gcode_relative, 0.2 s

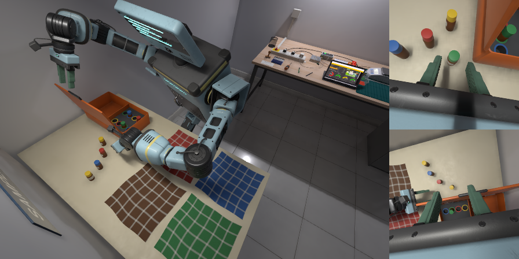R 564 -210 389, 36 8 -93, 23 -97 1, 50. L 506 -42 87, 13 -66 -74, -98 -19 0, 47. Base. Camera 638 592 831, -49 -45 -74, -72 69 6

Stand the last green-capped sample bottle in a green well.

T2 G91 G1 X1.2 Y-8.5 Z-13.8
